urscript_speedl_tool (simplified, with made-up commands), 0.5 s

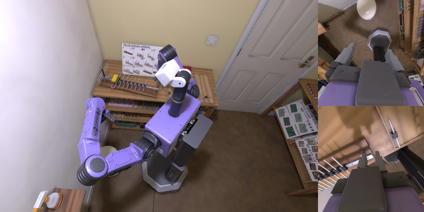R 75 1115 988, -1 100 0, 89 1 -46, 26. L -285 911 460, 0 100 0, 60 0 80, 94. Base. Camera 1233, 5 83 55, 100 -6 0

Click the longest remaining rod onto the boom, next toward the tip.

right: speedl(in_tool([0.127, 0.245, 0.023, -0.01, 0.00, 0.56]), a=5)
right: rq_move(185)
left: speedl(in_tool([0.000, 0.000, 0.000, 0.00, 0.00, 0.00]), a=5)
left: rq_move(0)
set_base([0.000, 0.000, 0.000])
